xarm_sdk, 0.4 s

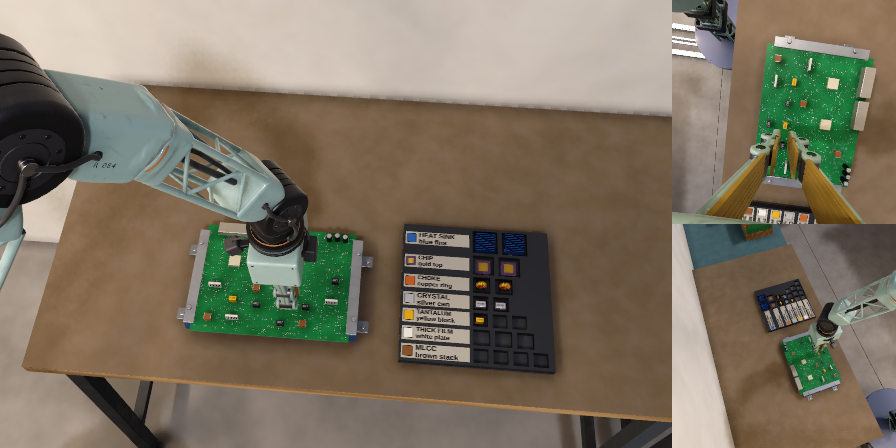R 482 -501 955, 0 -2 -100, 100 -1 0, 16. Base. Camera -82 -637 2223, 49 4 -87, 7 -100 -1
arm.set_servo_cartesian([482.1, -501.2, 954.6, 179.8, 1.3, 89.5])
arm.set_gripper_position(78)
base.move(0.0, 0.0, 0.0)

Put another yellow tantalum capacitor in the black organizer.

arm.set_servo_cartesian([482.8, -482.4, 942.8, 180.0, 0.0, 89.4])
base.move(-0.1, 0.0, 0.0)
